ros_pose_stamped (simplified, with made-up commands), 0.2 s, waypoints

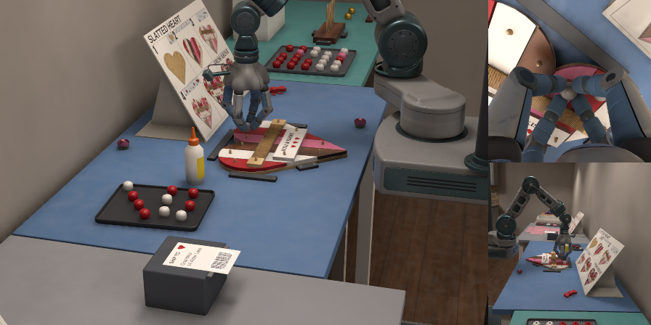R 502 -58 57, 0 1 -100, -15 -99 -1, 16, tips 0 -19 156, 17 0 156, 0 16 156, -18 0 156. Base. Camera 2 1707 783, 25 -87 -41, -96 -27 -1
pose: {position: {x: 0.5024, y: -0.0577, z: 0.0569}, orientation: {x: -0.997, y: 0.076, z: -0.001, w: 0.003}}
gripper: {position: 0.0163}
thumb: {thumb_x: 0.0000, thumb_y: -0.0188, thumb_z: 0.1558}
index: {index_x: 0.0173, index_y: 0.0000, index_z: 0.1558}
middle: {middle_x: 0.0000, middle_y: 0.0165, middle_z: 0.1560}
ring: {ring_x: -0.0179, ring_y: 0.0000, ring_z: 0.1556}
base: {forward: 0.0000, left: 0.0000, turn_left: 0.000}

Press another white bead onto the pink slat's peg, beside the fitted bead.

pose: {position: {x: 0.5016, y: -0.0578, z: 0.0535}, orientation: {x: -0.997, y: 0.075, z: 0.001, w: 0.001}}
gripper: {position: 0.0017}
thumb: {thumb_x: 0.0000, thumb_y: -0.0135, thumb_z: 0.1532}
index: {index_x: 0.0081, index_y: 0.0000, index_z: 0.1511}
middle: {middle_x: 0.0000, middle_y: 0.0069, middle_z: 0.1512}
ring: {ring_x: -0.0088, ring_y: 0.0000, ring_z: 0.1509}
base: {forward: 0.0001, left: 0.0000, turn_left: 0.000}
